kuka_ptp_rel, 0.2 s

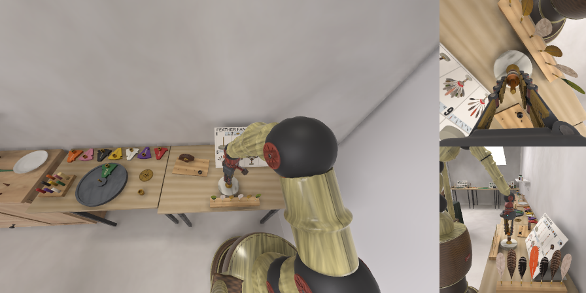R joints -27 7 37 104 0 31 -40, 448 216 127, 0 0 -100, -92 38 0, 29. Torso joints 254. Base. Camera 51 208 938, 61 11 -79, 17 -98 0

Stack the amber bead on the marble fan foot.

PTP_REL {A1 0.05, A2 0.17, A3 -0.01, A4 -0.12, A5 -0.03, A6 0.10, A7 -0.01}
GRIP(42.0)
